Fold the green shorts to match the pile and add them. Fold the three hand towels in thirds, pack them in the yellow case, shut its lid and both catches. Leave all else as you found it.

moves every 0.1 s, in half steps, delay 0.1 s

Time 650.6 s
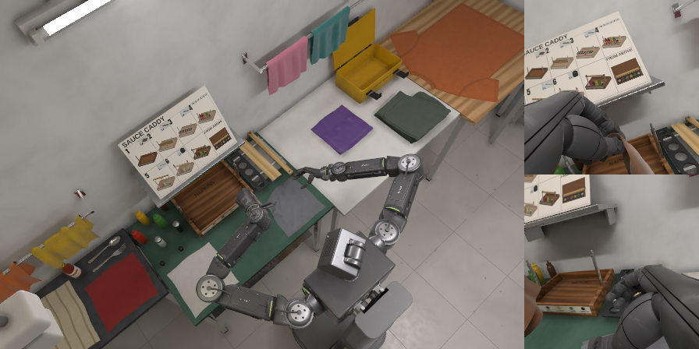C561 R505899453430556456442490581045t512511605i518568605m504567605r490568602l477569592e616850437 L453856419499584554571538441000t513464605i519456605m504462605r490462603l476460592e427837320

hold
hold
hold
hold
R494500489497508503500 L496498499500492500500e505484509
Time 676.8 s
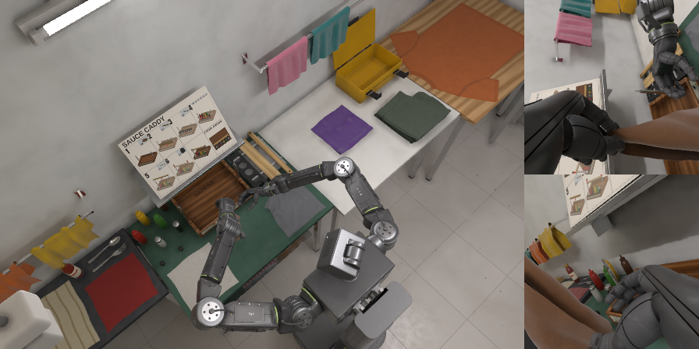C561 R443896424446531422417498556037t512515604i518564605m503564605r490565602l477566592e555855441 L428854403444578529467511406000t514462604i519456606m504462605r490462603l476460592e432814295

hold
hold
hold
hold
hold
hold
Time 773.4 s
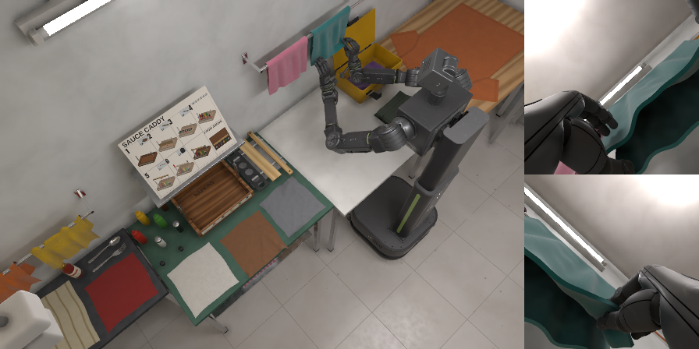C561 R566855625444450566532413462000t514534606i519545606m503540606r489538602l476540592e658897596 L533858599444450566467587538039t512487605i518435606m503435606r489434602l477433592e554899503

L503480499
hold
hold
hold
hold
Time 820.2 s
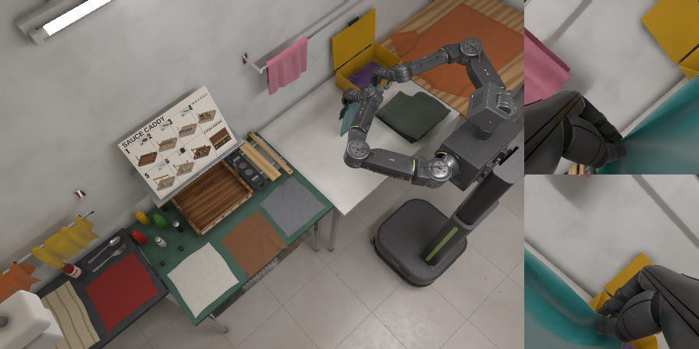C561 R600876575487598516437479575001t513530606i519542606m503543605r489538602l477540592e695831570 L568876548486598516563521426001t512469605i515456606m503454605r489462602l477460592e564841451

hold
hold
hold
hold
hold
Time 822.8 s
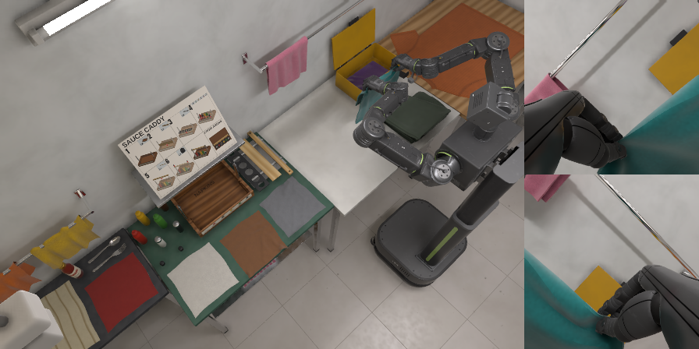C561 R623859582468587537444451566000t513530605i519543606m503543605r489538602l477540592e725828572 L591859555468587537556549433001t512469605i516456606m503453605r489462602l477460592e577814463

R555488524509500506500 L555488524507500505500e556456544
R556490527507500505500 L556490527507500505500e560456543
R556490527507500505500 L556490527507500505500e564458545
R556490527507500505500 L556490527507500505500e568462544
R556490527507500505500 L556490527507500505500e570464541
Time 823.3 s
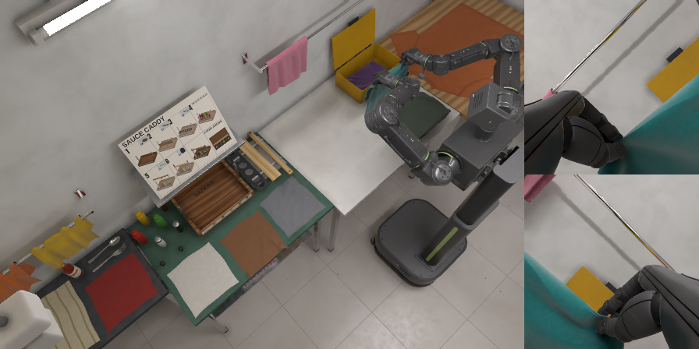C561 R633856587465584542446446564000t513530605i519543606m503543605r489538602l477540592e736831571 L601857560465584541554554436001t512469605i516456606m503453605r489462602l477460592e586806470

R556490527507500505500 L556490527506500507500e573470540
R556490527507500505500 L556490527506500507500e567478537
R552490525507500505500 L552490525507500505500e564484534
R536494517 L537492515e544490524
R519496507 L519496506504500501500
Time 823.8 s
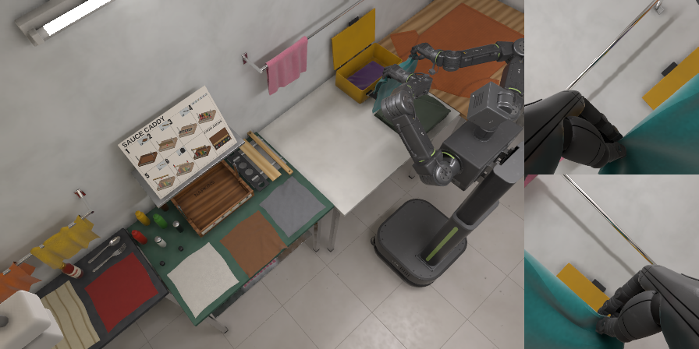C561 R646854594461580546448440561000t513530605i519543606m503543606r489538602l477540592e751836566 L614854568461581545552559438001t512469605i516456606m503453606r489462602l477460592e603800479

hold
hold
hold
hold
hold
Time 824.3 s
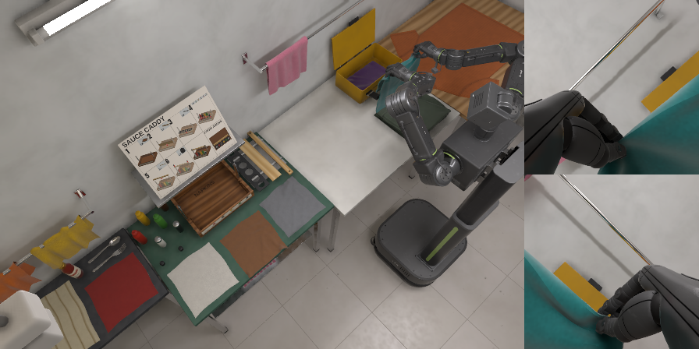C561 R647854595461580546448440561000t513530605i519543606m503543606r489538602l477540592e752836566 L615854568461580545552560439001t512469605i516456606m503453606r489462602l477460592e604799479

hold
L498498495
hold
hold
R500498496
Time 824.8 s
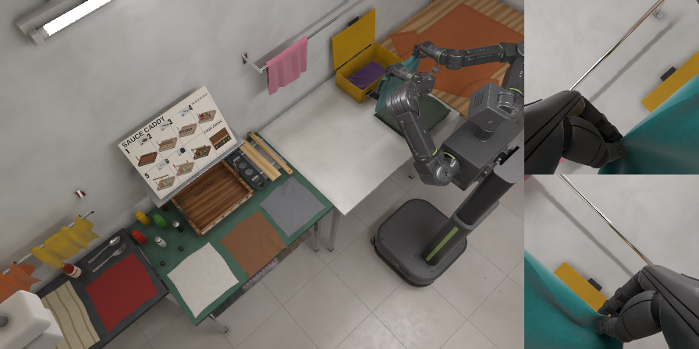C561 R647854595461580546448440561000t513530605i519543606m503543606r489538602l477540592e752836566 L615854568461580545552560439001t512469605i516456606m503453606r489462602l477460592e603799479

hold
hold
hold
hold
hold
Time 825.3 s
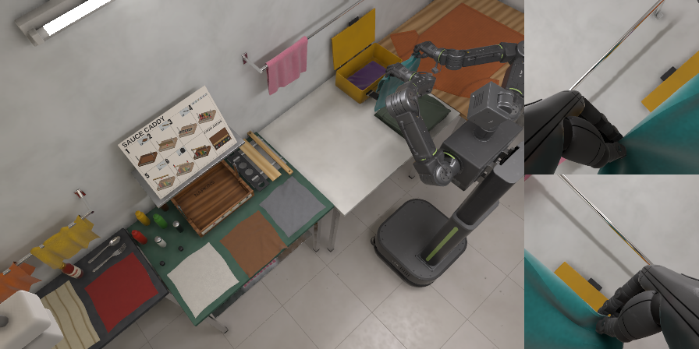C561 R647854595461580546448440561000t513530605i519543606m503543606r489538602l477540592e752836566 L615854568461580545552560439001t512469605i516456606m503453606r489462602l477460592e603799479

B501500500
B506497500
B515492500
L499500502 B525487500
B535483500
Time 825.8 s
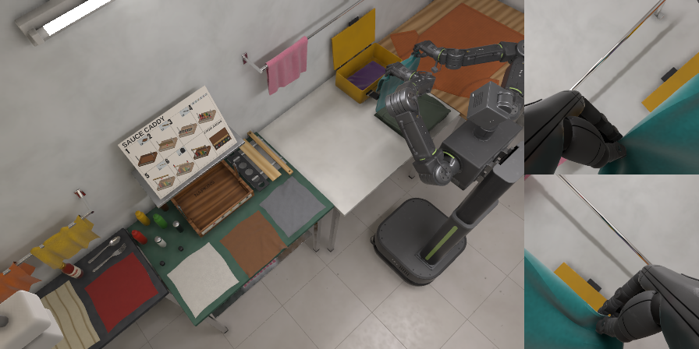C561 R646853598461580546448439560000t513530605i519543606m503543606r489538602l477540592e751836572 L614854571461580546552560439001t512469605i516456606m503453606r489462602l477460592e602799485

B543479500
R499500504499500502500 B549475500
B553473500
B554472500
B554473500
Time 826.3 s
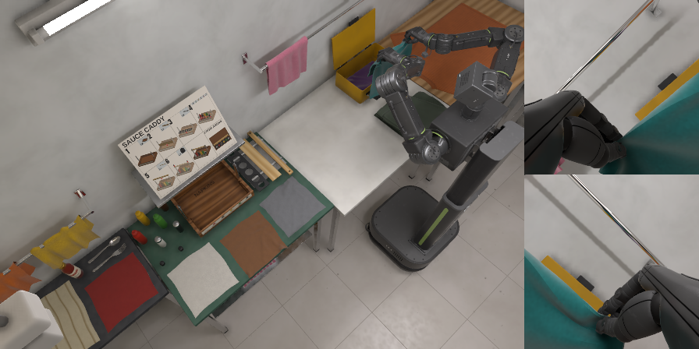C561 R639854626461580546448440561000t513530605i519543606m503543606r489538602l477540592e744837600 L607854599461580545552560439001t512469605i516456606m503453606r489462602l477460592e595799513

B551474500
B547476500
B541480500
B533484500
B523488500
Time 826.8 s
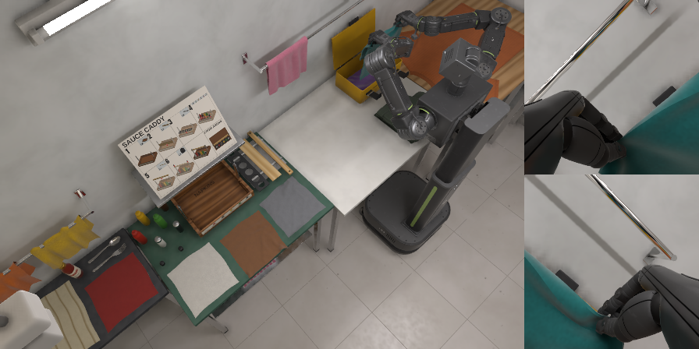C561 R633854653461580546449440561000t513530605i519543606m503543606r489538602l477540592e738837625 L601854626461580545552560439001t512469605i516456606m503453606r489462602l477460592e589799538

B512493500
hold
hold
hold
hold
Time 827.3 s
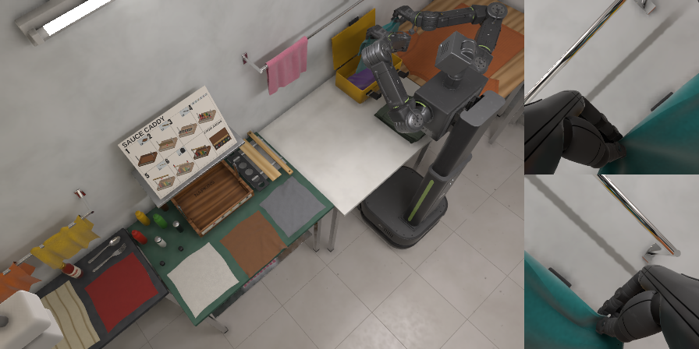C561 R632853657460579546449439561000t513530605i519543606m503543606r489538602l477540592e737837628 L600854630461580546552560439001t512469605i516456606m503453606r489462602l477460592e588799541

hold
R499502502
hold
hold
hold
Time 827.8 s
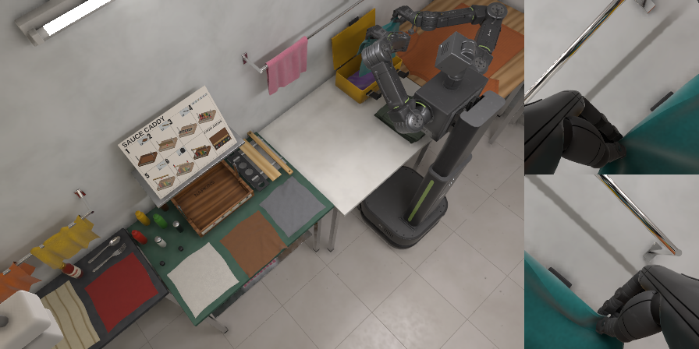C561 R632854658461580546448440561000t513530605i519543606m503543606r489538602l477540592e737837628 L600854631461580545552560439001t512469605i516456606m503453606r489462602l477460592e588799541

hold
hold
hold
hold
hold
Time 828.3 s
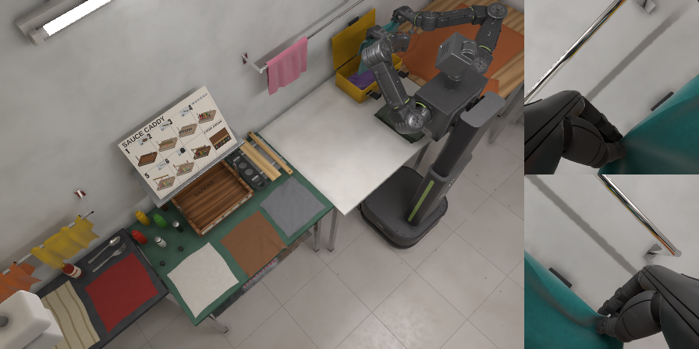C561 R632854657460580546448440561000t513530605i519543606m503543606r489538602l477540592e737837628 L600854630461580545552560439001t512469605i516456606m503453606r489462602l477460592e588799541

hold
hold
hold
hold
hold
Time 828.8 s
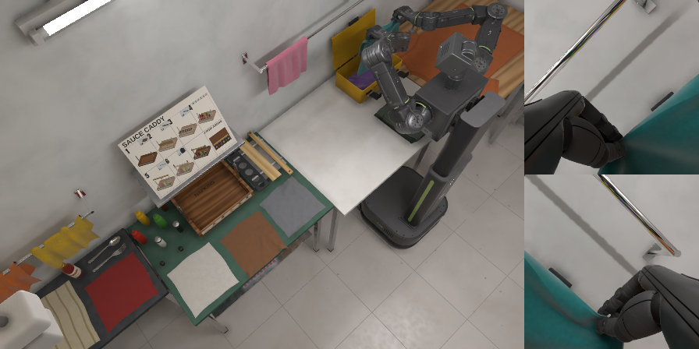C561 R632854657460580546449439561000t513530605i519543606m503543606r489538602l477540592e737837628 L600854630461580545552560439001t512469605i516456606m503453606r489462602l477460592e588799541

R499498497 L499500497
R490504509499500497500 L491504507499500497500
R479510520495500496500 L479510520495500496500
R471514529492500493500 L469514529494500493500
R467516534492500493500 L465516534492500493500
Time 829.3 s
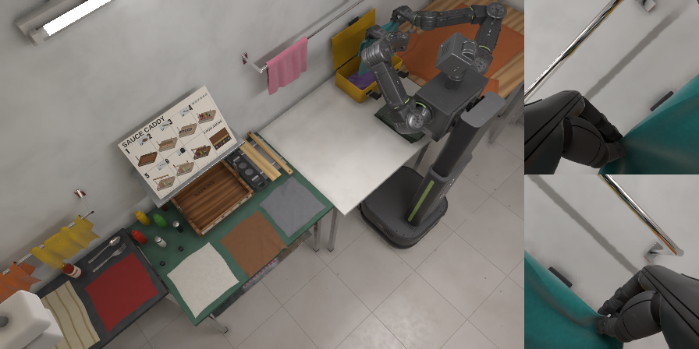C561 R630855659462581545448441562000t513530605i519543606m503543606r489538602l477540592e734836630 L598855632462581544553558438001t512469605i516456606m503453606r489462602l477460592e587801542

R467514534492500493500 L468516532492500493500
R470514533492500493500 L469514531494500493500e494522515
R470514533491500494500 L470514531494500493500e496522516
R472516532494500493500 L470514531494500493500
R474522526492500493500 L474520526492500493500e487536516
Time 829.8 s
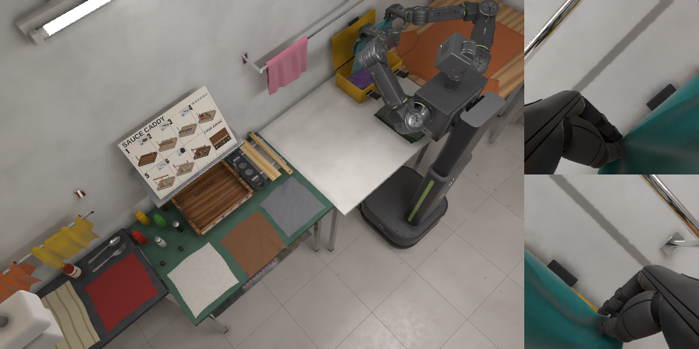C561 R623859667466586539444448565000t513530605i519543606m503543605r489538602l477540592e727834632 L592859640466585539556552435001t512469605i516456606m503453606r489462602l477460592e585806545

R479528522490500492500 L477528521490500492500e478546517
R483532517488500491500 L481532516490500492500
R483532515490500492500 L483534515489500489500
R485534516491500490500 L486534514489500489500
R486534514491500490500 L486534514489500489500
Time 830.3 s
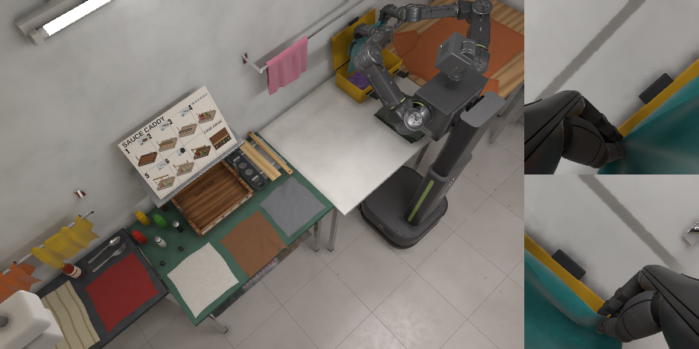C561 R619866672472590533442457569000t513530605i519543606m503543605r489538602l477540592e721834634 L587866645472590533559543432001t512469605i516456606m503453605r489462602l477460592e582814548

R485534516489500489500e467494506 L485534516490500492500
R486534514488500491500 L484536513488502491500
R487532510488500491500 L487534510488500491500
R491532505488500491500 L491534505489500489500
R495532502489500489500 L495530502489500489500
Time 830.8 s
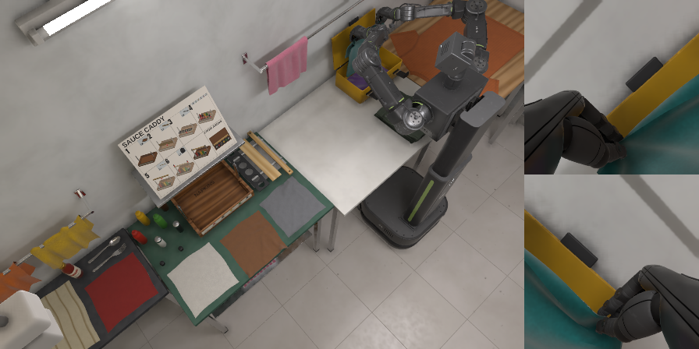C561 R617873675477594526439466571000t513530606i519543606m503543605r489538602l477540592e716834635 L585873648477594525561534428001t512469605i516456606m503454605r489462602l477460592e582819551

R497532503489500489500 L496532500489500489500
R495530502489500489500 L495532502489500489500
R496528500488500491500 L495530502489500489500
R496520499492500493500 L497520501
R499510497495500496500 L499510497
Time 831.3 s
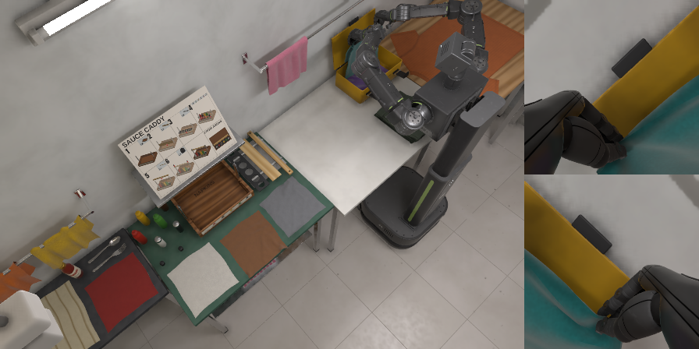C561 R616880676485597517437477574000t513530606i519542606m503543605r489538602l477540592e711835636 L584880649486598517564522426001t512469605i516457606m503454605r489462602l477460592e581825553

hold
hold
hold
hold
hold
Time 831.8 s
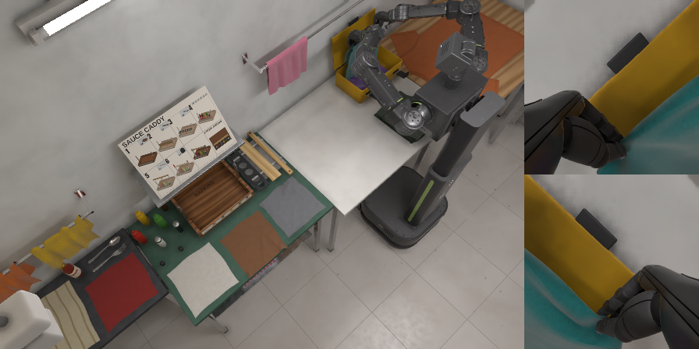C561 R616881676486598516436479574000t513530606i519542606m503543605r489538602l477540592e711835636 L584881649487598516564521426001t512469605i516457606m503454605r489462602l477460592e581825553

hold
R499500497
L498498495
hold
hold
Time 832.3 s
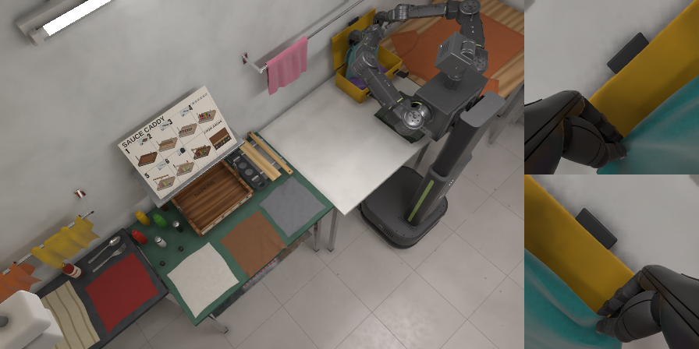C561 R616881676486598516436479574000t513530606i519542606m503543605r489538602l477540592e711835636 L583881649487598516564521426001t512469605i516457606m503454605r489462602l477460592e581825553

L499500497
hold
hold
hold
hold
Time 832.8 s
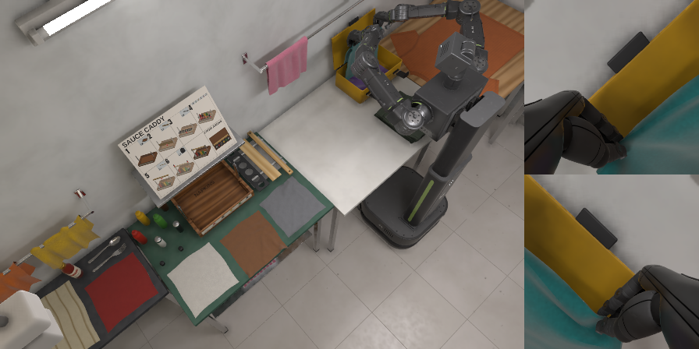C561 R616882676486598516436479574000t513530606i519542606m503543605r489538602l477540592e711835636 L583882649487598516564521426001t512469605i516457606m503454605r489462602l477460592e581825553

hold
hold
hold
hold
hold
R497492497499500497500 L499492497498500499500
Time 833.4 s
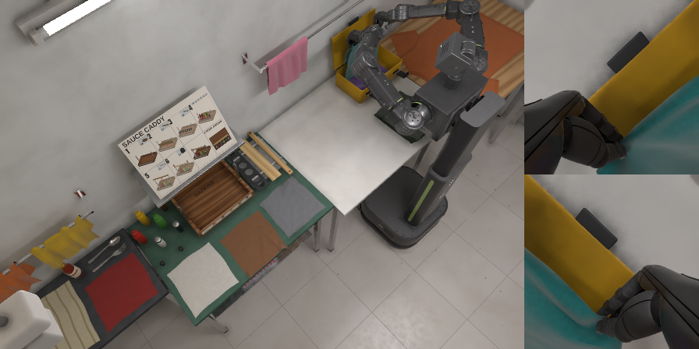C561 R616882676486598516436479574000t513530606i519542606m503543605r489538602l477540592e711835636 L583882649487598516564521426001t512469605i516457606m503454605r489462602l477460592e581825553

R496486499 L498486499e499512504
R496480500497500497500 L497480501496500499500e499516504
R495480502 L496480500497500497500e497516503
R495480502497500497500 L494480500497500497500e499512504
R496480500 L496482500
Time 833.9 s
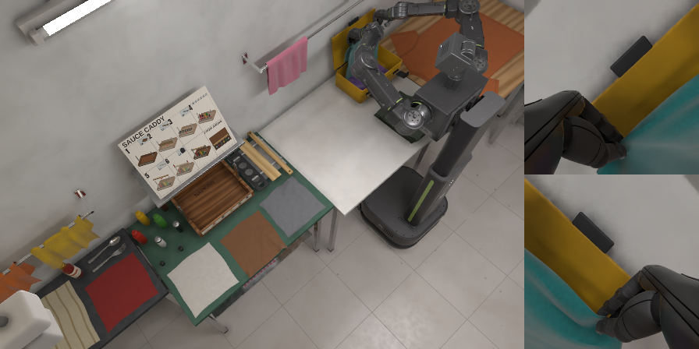C561 R615879677488598514436482575000t513530606i519542606m503543605r489538602l477540592e709833636 L583878650488598514564518425001t512469605i516457606m503454605r489462602l477460592e581827553

L496486499
L499492497
R501496498500500500500
hold
hold
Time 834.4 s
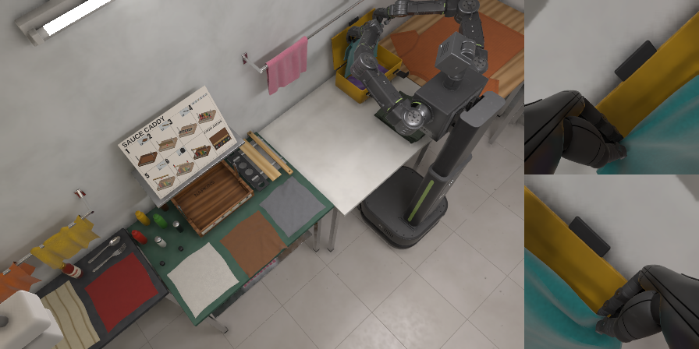C561 R615877678489598513436482575000t513530606i519542606m503543605r489538602l477540592e708832636 L582877650488598514564518425001t512469605i516457606m503454605r489462602l477460592e581827553

R500498496
hold
hold
hold
hold
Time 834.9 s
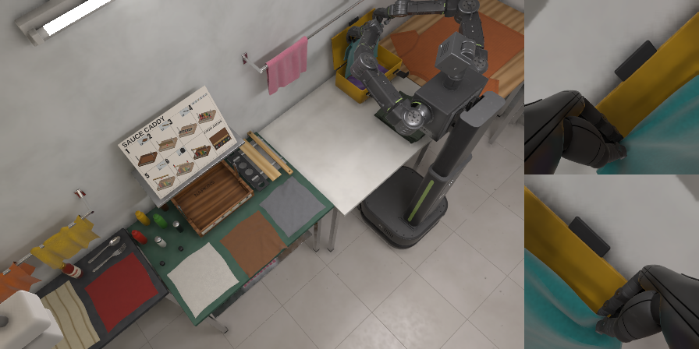C561 R614877677489598513436483575000t513530606i519542606m503543605r489538602l477540592e708832636 L582877650488598514564518425001t512469605i516457606m503454605r489462602l477460592e581827553

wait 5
R498502499502500501500 L498502499502500501500
R495506502505500504500 L495508502503500503500
R492510503507500505500 L492512503505500504500
R491512505506500507500 L492512503506500507500
R491512505507500505500 L492512503509500506500
